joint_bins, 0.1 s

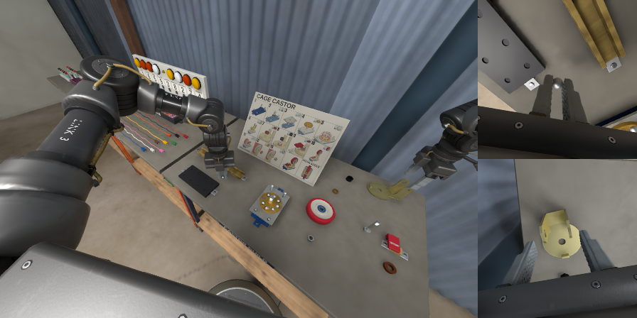R joints 101 31 -140 37 -68 40 18, 635 -534 109, 0 0 -100, -99 15 0, 60. L joints 103 23 -120 101 -61 8 3, 519 183 63, -2 -4 -100, 29 -96 4, 15. Torso joints 739. Base. Camera 128 19 596, 68 16 -72, 23 -97 0

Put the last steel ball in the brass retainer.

128 128 128 128 128 128 128 139 129 117 127 127 133 130 119 27 129 128 128 128
